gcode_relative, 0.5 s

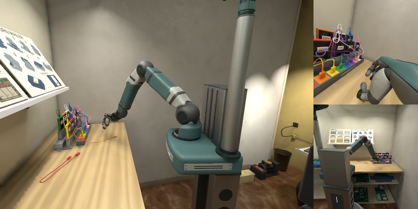R 584 -422 90, 54 -2 -84, 34 -91 24, 12, tips 17 28 106, 18 66 108, 6 43 74. Base. Camera 251 696 501, -6 -98 -20, -100 6 3

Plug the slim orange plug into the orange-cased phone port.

G91 G1 X-42.8 Y-21.6 Z-21.0 A-4.1 B25.2 C14.6 S12.0
